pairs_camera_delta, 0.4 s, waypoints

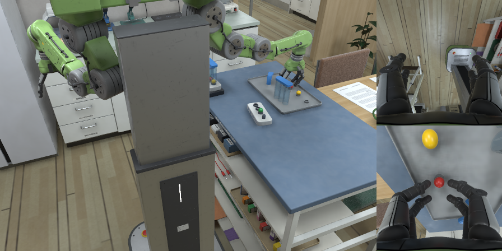R 527 -222 1649, 1 70 71, -99 13 -11, 32, tips 18 -24 147, 18 24 146, -18 24 147, -18 -25 146. L -560 -156 1374, 4 81 58, 95 -22 24, 126, tips 18 74 147, 18 -74 147, -18 -74 147, -18 74 147. Base. Camera 841, -4 -81 -59

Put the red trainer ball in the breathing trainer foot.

R: position x=+1 y=+5 z=+3 rotation rx=+0.1 ry=+0.1 rz=-0.1 grip=-27 thumb thumb_x=+0 thumb_y=+8 thumb_z=-1 index index_x=+0 index_y=-9 index_z=-1 middle middle_x=+0 middle_y=-10 middle_z=-1 ring ring_x=+0 ring_y=+9 ring_z=-1 | L: position x=+0 y=+0 z=+0 rotation rx=+0.1 ry=+0.0 rz=+0.0 | base forward=+0 left=+0 turn_left=+0.0
